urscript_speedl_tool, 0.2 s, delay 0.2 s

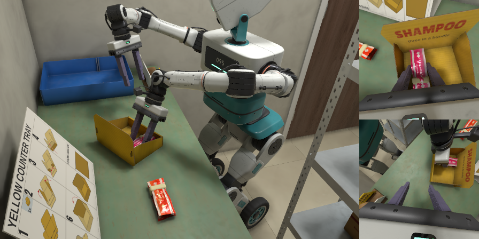R -164 574 1076, 23 95 -20, -66 0 -75, 66. L -133 724 855, -33 86 -38, -75 0 66, 51. Base. Camera 748, 2 58 82, 100 -3 0

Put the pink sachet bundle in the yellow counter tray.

speedl(in_tool([0.000, 0.000, 0.000, 0.00, 0.00, 0.00]), a=5) # right
rq_move(124) # right
speedl(in_tool([0.000, 0.000, 0.000, 0.00, 0.00, 0.00]), a=5) # left
rq_move(123) # left
set_base([0.000, 0.000, 0.00])
